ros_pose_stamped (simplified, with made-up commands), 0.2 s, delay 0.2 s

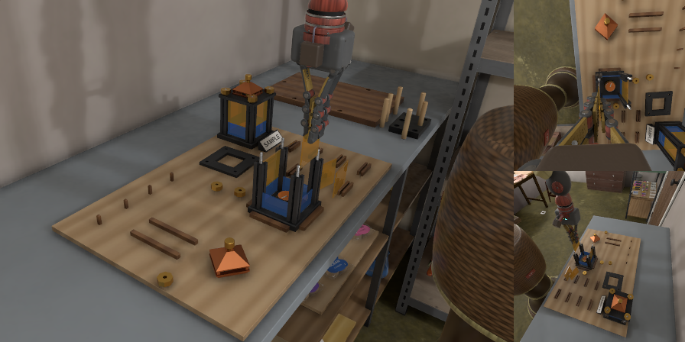R 395 237 204, -1 0 -100, 99 16 -1, 2. Camera -21 871 546, 56 -66 -50, -74 -67 5
pose: {position: {x: 0.3951, y: 0.2365, z: 0.2041}, orientation: {x: -0.650, y: -0.760, z: 0.001, w: 0.003}}
gripper: {position: 0.0016}

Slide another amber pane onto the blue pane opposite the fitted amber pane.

pose: {position: {x: 0.3944, y: 0.2367, z: 0.1817}, orientation: {x: -0.650, y: -0.760, z: -0.001, w: -0.001}}
gripper: {position: 0.0000}
